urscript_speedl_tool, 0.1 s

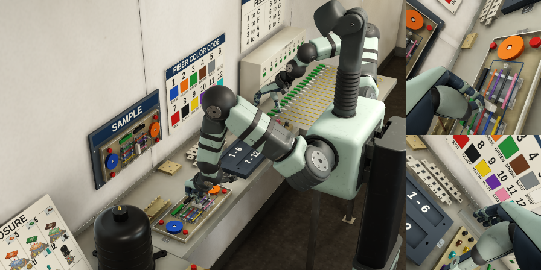R 219 1016 1863, 0 100 0, -85 0 52, 81, tips 13 -10 103, 18 89 104, 3 90 105, -11 90 102. L -44 1143 1472, -3 100 5, 55 6 -83, 0, tips 12 -35 103, 15 -43 106, 6 -37 57, -8 -35 51. Base. Camera 1194, -1 52 85, 100 2 0

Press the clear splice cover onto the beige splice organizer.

speedl(in_tool([0.000, 0.000, 0.000, 0.00, 0.00, 0.00]), a=5) # right
rq_move(0) # right
set_thumb([0.000, 0.000, 0.000]) # right
set_index([0.000, 0.000, 0.000]) # right
set_middle([0.000, 0.000, 0.000]) # right
set_ring([0.000, 0.000, 0.000]) # right
speedl(in_tool([-0.007, 0.000, 0.035, 0.00, 0.00, 0.00]), a=5) # left
rq_move(255) # left
set_thumb([0.000, 0.000, 0.000]) # left
set_index([0.000, 0.000, 0.000]) # left
set_middle([0.000, 0.000, 0.000]) # left
set_ring([0.000, 0.000, 0.000]) # left
set_base([0.000, 0.000, 0.00])
